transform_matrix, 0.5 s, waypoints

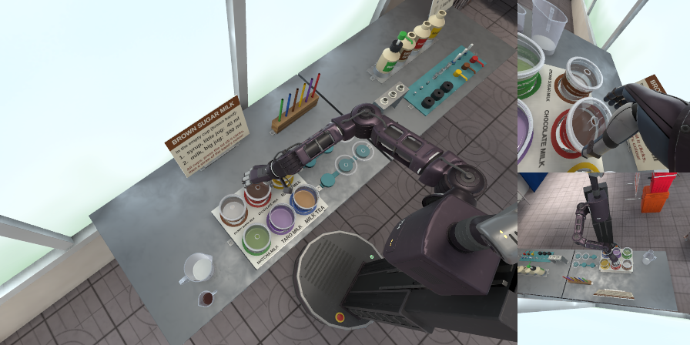R 554 46 178, 0 0 -100, 82 57 -1, 81, tips 12 -7 104, 18 87 104, 4 87 104, -11 88 101, -23 85 87. Base. Camera 362 353 1186, 20 -32 -93, -82 -57 2
matrix: -0.570 0.822 -0.005 0.554 0.822 0.570 -0.004 0.046 0.000 -0.006 -1.000 0.178; gripper: 0.081; thumb: 0.012 -0.007 0.104; index: 0.018 0.087 0.104; middle: 0.004 0.087 0.104; ring: -0.011 0.088 0.101; little: -0.023 0.085 0.087
base: 0.000 0.000 0.000

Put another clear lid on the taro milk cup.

matrix: -0.794 0.608 -0.001 0.507 0.608 0.794 -0.004 -0.023 -0.002 -0.004 -1.000 0.197; thumb: 0.013 -0.020 0.098; index: 0.018 0.098 0.099; middle: 0.004 0.099 0.100; ring: -0.011 0.098 0.097; little: -0.023 0.095 0.080
